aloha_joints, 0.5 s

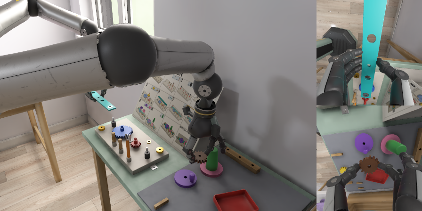R joints 109 36 -124 75 -72 21 124, 625 -323 932, 0 1 -100, 100 6 0, 42, tips 0 -32 145, 23 78 145, 0 28 146, -23 77 145. L joints 114 47 -125 108 -71 13 -26, 494 285 915, -5 0 -100, 99 11 -5, 30, tips 0 24 145, 23 -23 146, 0 -23 146, -23 -24 146. Torso joints 714. Base. Camera 215 -770 1422, 45 76 -47, 86 -51 -1
[1.994, 0.821, -2.176, 1.885, -1.238, 0.225, -0.452, 0.24, 0.000, 0.024, 0.145, 0.023, -0.023, 0.146, 0.000, -0.023, 0.146, -0.023, -0.024, 0.146, 1.906, 0.627, -2.169, 1.303, -1.250, 0.370, 2.165, 0.33, 0.000, -0.032, 0.145, 0.023, 0.078, 0.145, 0.000, 0.028, 0.146, -0.023, 0.077, 0.145, 0.714, 0.000, 0.000, 0.000]

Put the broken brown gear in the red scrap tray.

[1.994, 0.821, -2.176, 1.884, -1.238, 0.226, -0.453, 0.12, 0.000, 0.001, 0.136, 0.023, -0.010, 0.142, 0.000, -0.009, 0.141, -0.023, -0.009, 0.141, 1.809, 0.575, -2.259, 0.830, -1.275, 0.524, 2.099, 0.21, 0.000, -0.021, 0.143, 0.023, 0.078, 0.145, 0.000, 0.013, 0.143, -0.023, 0.078, 0.145, 0.714, 0.000, 0.000, 0.000]
